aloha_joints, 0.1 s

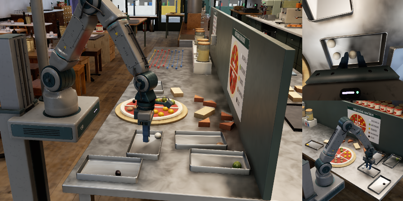R joints 19 29 -3 119 3 32 -24, 466 -160 41, 1 0 -100, -2 -100 0, 26. Torso joints 556. Base. Camera 607 -1195 564, -11 94 -34, 99 12 0
[0.330, 0.504, -0.058, 2.079, 0.061, 0.553, -0.415, 0.23, 0.556, 0.000, 0.000, 0.000]

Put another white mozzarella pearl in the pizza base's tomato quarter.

[0.286, 0.420, -0.047, 2.097, 0.040, 0.618, -0.406, 0.21, 0.556, 0.000, 0.000, 0.000]
